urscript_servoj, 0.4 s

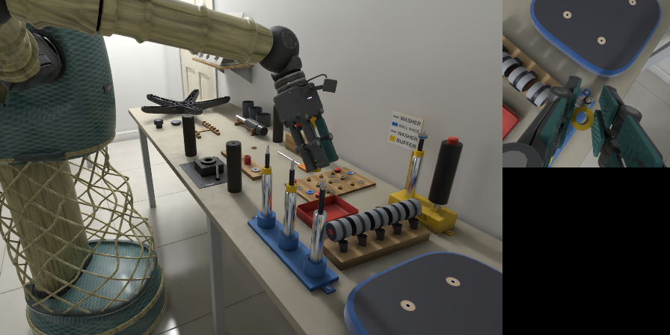R joints 125 56 47 96 78 67 78, 853 -493 290, 40 -30 -87, -60 -80 0, 24. Torso joints 601. Base. Camera 754 -1142 561, -6 91 -42, 100 6 0
servoj([2.1785, 0.9715, 0.8244, 1.6798, 1.3583, 1.1695, 1.3608])
rq_move(201)
set_torso([0.601])
set_base([0.000, 0.000, 0.0000])

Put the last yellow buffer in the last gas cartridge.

servoj([2.1454, 0.9723, 0.8419, 1.6235, 1.3611, 1.1512, 1.3152])
rq_move(214)
set_base([0.000, 0.000, -0.0002])
